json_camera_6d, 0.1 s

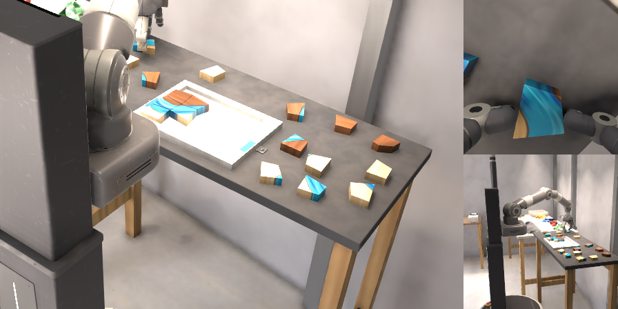R -258 -333 1941, -9 80 59, 3 -59 81, 46, tips 0 -36 158, 30 124 158, 0 33 160, -30 122 160. Base. Camera 926, 9 -80 -59
{"arm": {"position": [-0.258, -0.333, 1.941], "rotation": [-0.996, -0.091, -0.024, 0.035, -0.590, 0.807], "gripper": 0.046, "thumb": [0.000, -0.036, 0.158], "index": [0.030, 0.124, 0.158], "middle": [0.000, 0.033, 0.160], "ring": [-0.030, 0.122, 0.160]}, "base": [0.000, 0.000, 0.000]}

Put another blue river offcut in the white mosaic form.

{"arm": {"position": [-0.257, -0.332, 1.940], "rotation": [-0.996, -0.091, -0.024, 0.035, -0.591, 0.806], "gripper": 0.038, "thumb": [0.000, -0.033, 0.158], "index": [0.030, 0.125, 0.157], "middle": [0.000, 0.028, 0.160], "ring": [-0.030, 0.124, 0.157]}, "base": [0.000, 0.000, 0.000]}
